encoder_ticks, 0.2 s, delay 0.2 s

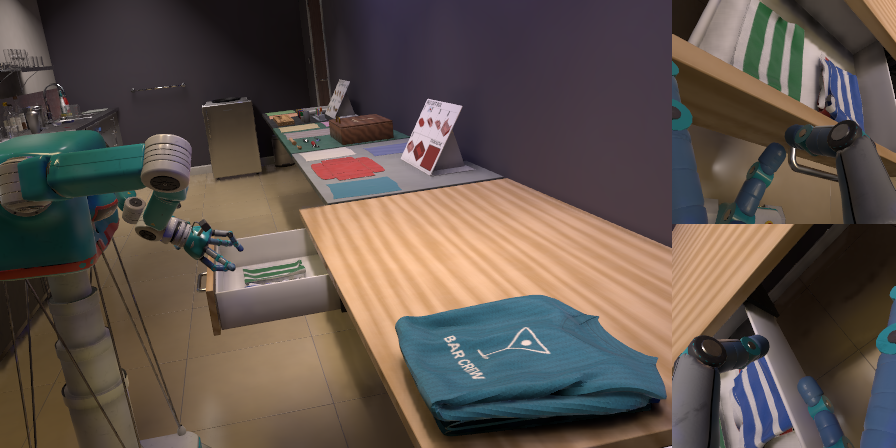R joints 93 39 -115 133 -164 90 133, 443 -143 872, 83 2 -55, -55 0 -83, 34, tips 0 -23 123, 93 0 111, 0 24 123, -95 0 110. L joints -15 85 -45 138 -47 -36 -74, 299 335 795, 81 -29 -51, 49 -15 86, 5, tips 0 10 121, 93 0 112, 0 -8 119, -93 0 111. Torso joints 408. Base. Camera 500 -1601 1357, 13 95 -29, 98 -17 -11
3101,2493,737,3556,184,3073,3560,34,0,-23,123,93,0,111,0,24,123,-95,0,110,1874,3017,1533,3619,1508,1637,1201,5,0,10,121,93,0,112,0,-8,119,-93,0,111,408,0,0,2048

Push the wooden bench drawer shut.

3101,2493,737,3556,184,3073,3560,34,0,-24,123,97,0,108,0,24,123,-97,0,108,1871,2803,1477,3543,1469,1507,1115,0,0,5,118,93,0,111,0,0,117,-92,0,112,408,0,0,2048
